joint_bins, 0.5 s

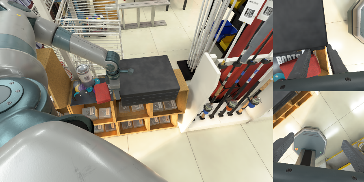R joints 112 27 -82 109 -65 100 -94, 493 -76 581, 0 0 -100, 0 -100 0, 128. L joints 79 69 -119 117 65 -58 11, 428 420 117, 0 0 -100, -71 -70 0, 42. Torso joints 737. Camera 113 45 818, 46 35 -82, 60 -80 0

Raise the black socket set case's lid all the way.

128 128 128 128 128 128 128 255 130 129 129 129 130 126 126 0 128
